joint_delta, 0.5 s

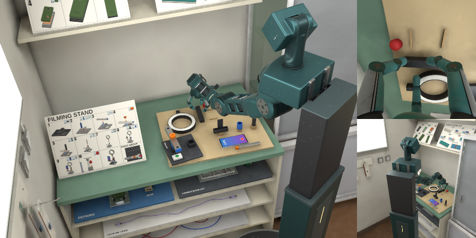R joints 15 51 41 -36 -62 -121, 660 -217 65, 8 -6 -99, -43 90 -9, 50, tips 0 -33 152, 29 17 153, -29 17 153. Torso joints 672. Base. Camera -513 991 1375, 58 -51 -64, -71 -70 -7

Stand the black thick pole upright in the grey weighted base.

R501503468491524518499t500500500i500500500m500500500 B500500500
